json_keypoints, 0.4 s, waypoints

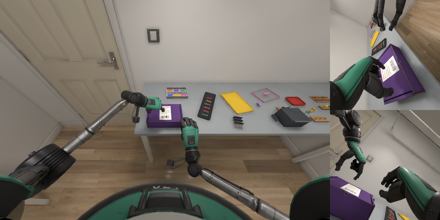R 416 -92 151, 90 10 -42, 42 0 91, 14, tips 15 32 124, 21 62 126, 5 61 125, -12 62 122, -28 64 109. L 519 55 127, 37 3 -93, -12 99 -2, 42, tips 15 -9 124, 15 -89 125, 7 -43 74, -10 -40 66, -21 -39 60. Base. Head 0 48. Camera 86 -1 640, 66 0 -75, 0 -100 0
{"right": {"points": [307.3, -103.4, 202.0, 408.3, -91.9, 135.9, 422.8, -91.9, 166.9], "thumb": [15.4, 32.2, 124.5], "index": [21.5, 61.6, 125.7], "middle": [4.6, 61.2, 124.7], "ring": [-12.5, 61.6, 122.0], "little": [-27.6, 63.7, 109.4]}, "left": {"points": [475.1, 52.1, 239.0, 515.3, 86.1, 126.8, 522.9, 24.9, 128.0], "thumb": [14.8, -9.5, 124.3], "index": [15.3, -89.1, 125.3], "middle": [6.5, -43.2, 73.9], "ring": [-9.6, -39.9, 65.8], "little": [-21.2, -39.2, 59.8]}, "base": [0.0, 0.0, 0.000], "head": [0.000, 0.839]}

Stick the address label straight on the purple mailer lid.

{"right": {"points": [307.3, -102.9, 201.8, 408.2, -91.6, 135.6, 422.8, -91.5, 166.7], "thumb": [15.5, 32.4, 124.5], "index": [21.5, 61.7, 125.7], "middle": [4.6, 61.3, 124.7], "ring": [-12.4, 61.3, 121.7]}, "left": {"points": [485.3, 114.5, 287.7, 525.4, 147.6, 175.5, 532.7, 88.3, 176.5], "thumb": [14.9, -9.3, 124.5], "index": [14.8, -84.9, 125.1], "middle": [6.5, -43.2, 74.0], "ring": [-9.7, -39.9, 65.8], "little": [-21.0, -38.6, 59.6]}, "base": [0.1, 0.0, 0.000]}
